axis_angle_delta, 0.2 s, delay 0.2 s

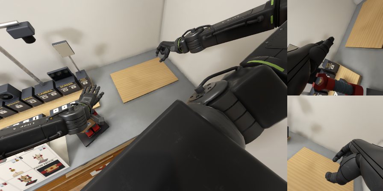R 403 -440 1135, 26 28 -92, 93 -31 17, 17, tips 12 19 104, 12 60 105, 6 37 62, -8 33 55, -18 33 50. L 462 -57 1036, 33 1 -94, -66 71 -23, 25, tips 47 -87 62, 23 -121 81, 4 -129 85, -15 -122 82, -34 -104 71. Base. Head -43 57. Camera 104 -50 1529, 39 -37 -84, -68 -73 0

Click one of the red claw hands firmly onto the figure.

right position: 0.0 0.0 0.0; gripper: 1.7; thumb: 0.0 0.0 0.0; index: 0.0 -0.1 0.0; middle: 0.0 0.0 0.0; ring: 0.0 0.0 0.0; little: 0.0 0.0 0.0
left position: 0.3 0.9 -2.5; rotation: -0.12 -0.33 0.94 0.2; gripper: 2.5; thumb: 0.0 0.0 0.0; index: 0.0 0.1 0.0; middle: 0.0 0.0 0.0; ring: 0.0 0.0 0.0; little: 0.0 0.0 0.1
